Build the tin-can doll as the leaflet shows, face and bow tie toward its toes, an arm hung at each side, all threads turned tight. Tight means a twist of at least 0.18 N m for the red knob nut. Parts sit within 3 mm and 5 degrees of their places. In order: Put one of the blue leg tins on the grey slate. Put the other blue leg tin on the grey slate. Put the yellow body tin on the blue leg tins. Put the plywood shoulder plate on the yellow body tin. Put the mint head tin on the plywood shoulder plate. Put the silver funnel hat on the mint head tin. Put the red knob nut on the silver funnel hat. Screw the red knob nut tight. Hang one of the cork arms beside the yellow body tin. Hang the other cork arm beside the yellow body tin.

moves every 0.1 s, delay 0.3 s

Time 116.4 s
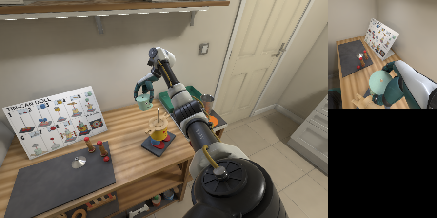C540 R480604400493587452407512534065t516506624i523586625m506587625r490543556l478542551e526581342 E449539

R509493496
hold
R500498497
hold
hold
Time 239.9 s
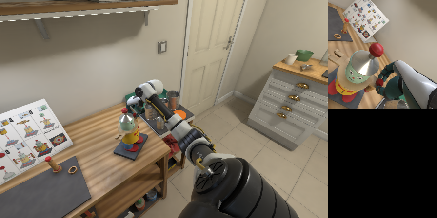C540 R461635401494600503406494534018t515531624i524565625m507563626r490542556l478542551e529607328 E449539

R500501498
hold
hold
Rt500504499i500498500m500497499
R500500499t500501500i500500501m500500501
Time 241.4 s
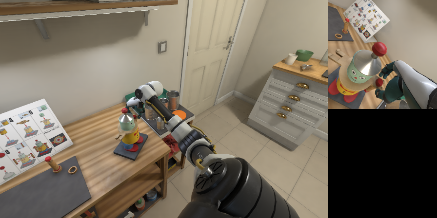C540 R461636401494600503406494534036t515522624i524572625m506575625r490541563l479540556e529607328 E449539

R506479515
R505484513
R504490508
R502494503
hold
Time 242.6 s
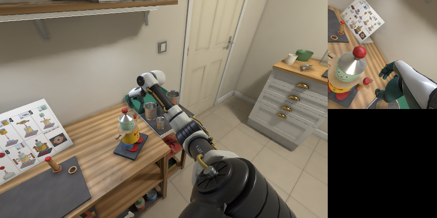C540 R464626407494600503406494534035t515522625i524571625m506572625r490540566l479540559e527601333 E449539

R471482486507487499500
R461478481509483498500
R455476477509481499500
R454476475509481501500
R461482475507483502500
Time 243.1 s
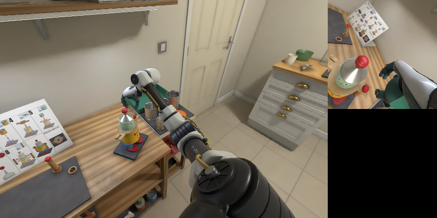C540 R453620403495599510402493519036t515521625i524572625m506573625r490540566l479540559e517601332 E449539

R469488476504485502500
R480494480501489501500
R488497485500493501500
R495499491
hold
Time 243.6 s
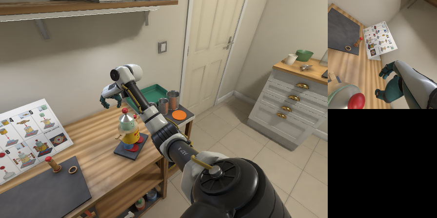C540 R435613393489598518401491490037t515521625i524572625m506573625r490540566l479540559e503601329 E449539

hold
hold
B500499503
B500495512
B501489524
B502483535
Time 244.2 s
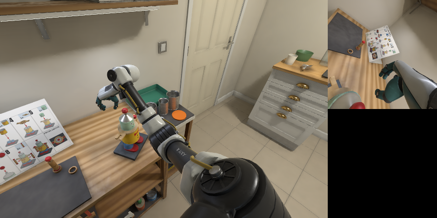C540 R434613391488598517401490487037t515521625i524572625m506573625r490540566l479540559e503601329 E449539

B503478546
B504473556
B504470564
B505467571
B505465575
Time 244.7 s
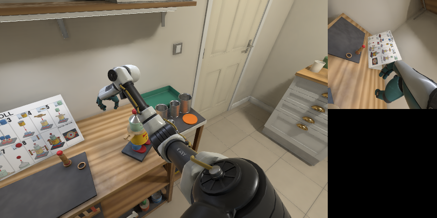C540 R434614392488598517401490488037t515521625i524572625m506573625r490540566l479540559e503601329 E449539

B505465577
B506465577
B506466573
B505468569
B504471562
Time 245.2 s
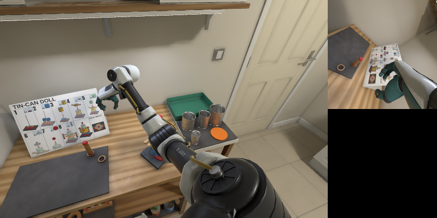C540 R434613391488598517401490488037t515521625i524572625m506573625r490540566l479540559e502601329 E449539

B503474554
B502480544
B502485533
B501490520
B500496509
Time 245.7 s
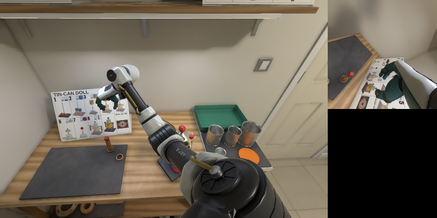C540 R434614390488598517401490488037t515521625i524572625m506573625r490540566l479540559e502601327 E449539

R500498498
hold
hold
hold
hold
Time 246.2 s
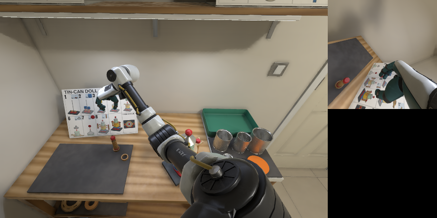C540 R434613391488598518401491487037t515521625i524572625m506573625r490540566l479540559e502601328 E449539

hold
hold
hold
R500506493499499499500
R500515488497498498500
R499528479494497497500
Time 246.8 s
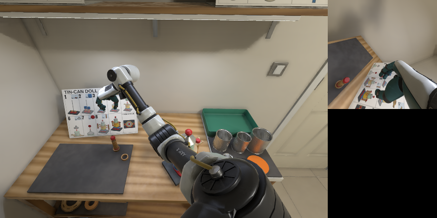C540 R434614391488598517401490488037t515521625i524572625m506573625r490540566l479540559e502601328 E449539

R499535474492496497500
R500538472491496497500
R500533474492497497500
R500524479494499497500
R501515486495499498500
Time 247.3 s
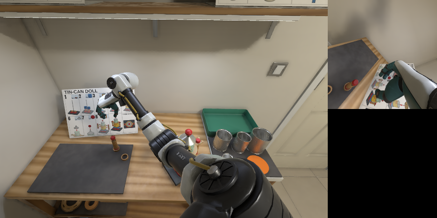C540 R434626382492599508402493484037t515521625i524572625m506573625r490540566l479540559e504607324 E449539

R501506493
hold
hold
R500498498
hold
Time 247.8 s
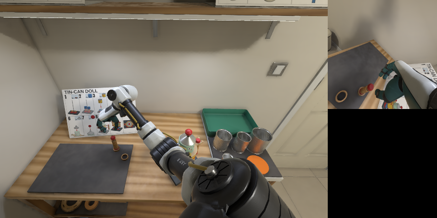C540 R434636375495600499402495482037t515521625i524572625m506573625r490540566l479540559e504611321 E449539

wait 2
R500509498
R500520497
R501528497
R500529498
R500524498
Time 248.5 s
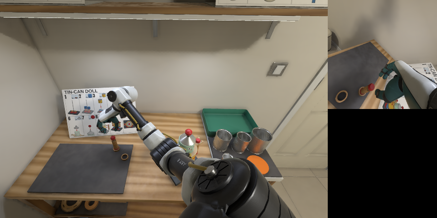C540 R434640375495600499402495482037t515521625i524572625m506573625r490540566l479540559e504612320 E449539

R500516498
R500507498
hold
hold
hold
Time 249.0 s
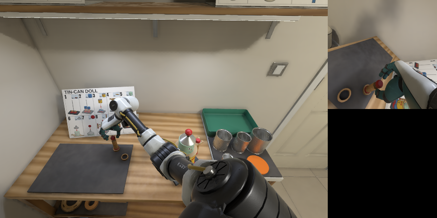C540 R434651374495600499402495482037t515521625i524572625m506573625r490540566l479540559e505614318 E449539

Rt500506500i500495500m500495500
hold
Ri500495500m500495500
Rt500505500i500495500m500495500
Rt500505500i500495500m500495500
Rt500505500i500495500m500495500
Rt500500499i500494500m500494500
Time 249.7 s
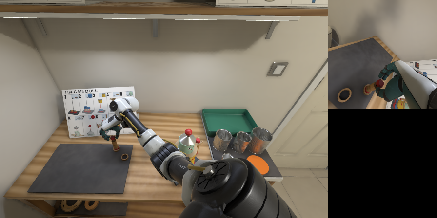C540 R434651374495600499402495482026t515527625i524567625m506568625r490540566l479540559e505614318 E449539

Rt500504499i500498499m500498499
Rt501509498i499498499m500498499r500500498l500500499
Rt501513497i499499499m500498498r500500497l501500497
Rt501511497i499497499
Ri499495499m500495498r500500497
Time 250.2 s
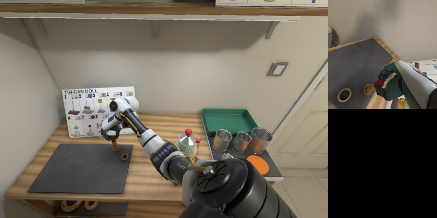C540 R434651374495600499402495482020t515528625i524562625m506563626r490540566l479540559e505614318 E449539

Rt500508498r500500497l500500498
Rl500500498
Rr500500497l500500498
R500497499t501509498r500500497l500501498
R500489499
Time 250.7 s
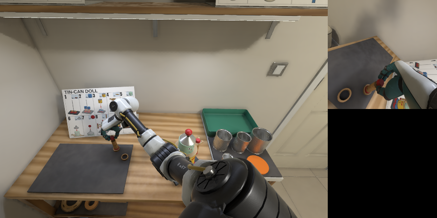C540 R434651374495600499402495482018t515530624i524563626m507564625r491540561l479540556e505614318 E449539

R502480498r499501498l500501498
R508475491503496500500
R516477482506489500500
R527487468511480499500r500501499l500501498
R536497456515473499500
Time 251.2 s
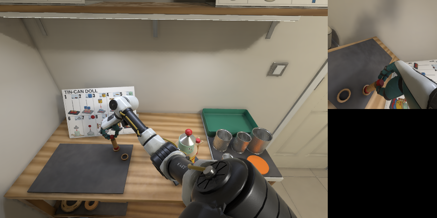C540 R434646374495600500402495481019t515530624i523563626m507564625r490540558l479541553e506614318 E449539

R543504450516470498500
R545503450516468497500r500501499
R548500454514466496500
R551497459512465494500
R555493467507464492500
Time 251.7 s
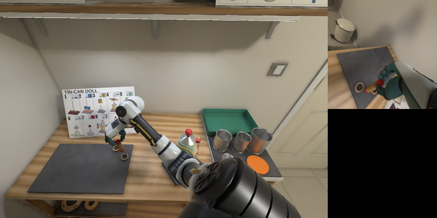C540 R450643357493598520417505445018t515530624i523563626m507564625r490541557l478542551e527622311 E449539

R557490473502463490500
R559488481494464488500
R558487488487468487500
R553487494481475488500
R546487497479483490500
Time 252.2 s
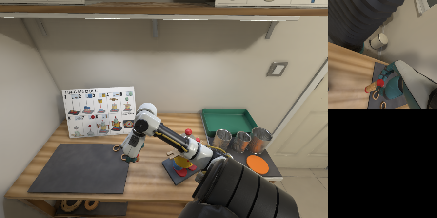C540 R476641340488595528465523409018t515530624i523563626m507564625r490542556l478542551e556609318 E449539

R533489499481490493500
R522491499486495496500
R511494499492498498500
hold
hold
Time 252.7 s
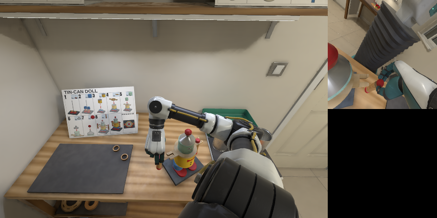C540 R499636336499600497500497400018t515530624i523563626m507564625r490542556l478542551e566589327 E449539

hold
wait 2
R499499500
R499500501
hold
hold
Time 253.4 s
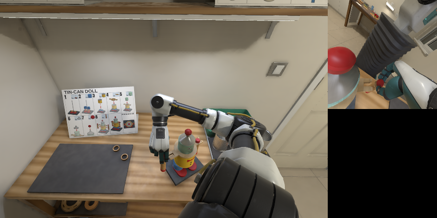C540 R501635336500600492501492400018t515530624i523563626m507564625r490542556l478542551e566588327 E449539

R499498499
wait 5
R504498501501500498500
R509498502501500497500
R513498505501500498500
R514498507
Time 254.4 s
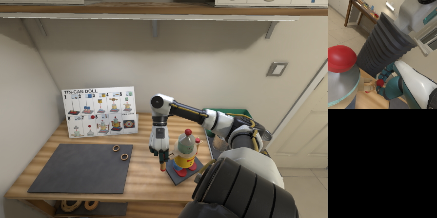C540 R501635336500600492501492400018t515530624i523563626m507564625r490542556l478542551e566589327 E449539

R515498509
R513499508t502507499i500496499m499494498r500501500
R510499505l500500501
R507498503t500508498
R503498501m500496499
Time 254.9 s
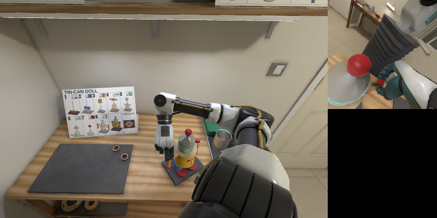C540 R508635340502600493500493400018t515530624i524563626m507564626r490542556l478542551e571576330 E449539

R501499501
R500500500
R499501500
R499501499t501509498m500495498
R499501499
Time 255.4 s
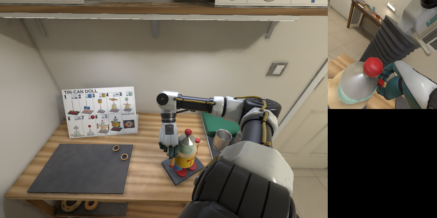C540 R511635341502600493500493400018t515530625i524563626m506564626r490543556l478542551e572572330 E449539

hold
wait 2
Rt500505499i500498499m500498499
Rt500499500i500499500m500499500
Rt500498500i500502500m500502500
Rt500495500i500504500m500504500
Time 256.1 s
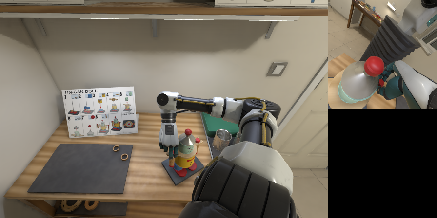C540 R511635341502600494500494400018t515530625i524563626m506564625r490543556l478542551e572573330 E449539

Rt500491500i500509500m500509500r500499502l500500501
Rt500490500i499508500m500509500r500498504l501497503
Rt500490500i499505500m500508500r500499503l500499503
R499500499t500497500i499501500m500506501r500499506l501498505
R498496498t500501500i500499500m500505501l501499504
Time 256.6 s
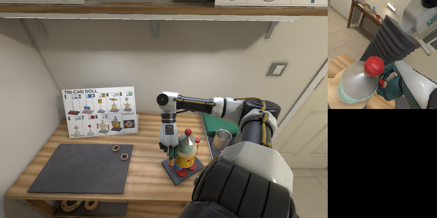C540 R511635341502600494500494400028t515526624i524569626m506569625r490542557l478542552e572573330 E449539

R497488497r500499505l501499504
R493481495t500502500m500500501r500500502
R488478492m500496500r500500502l500500502
R485480491r500500501
R485485491
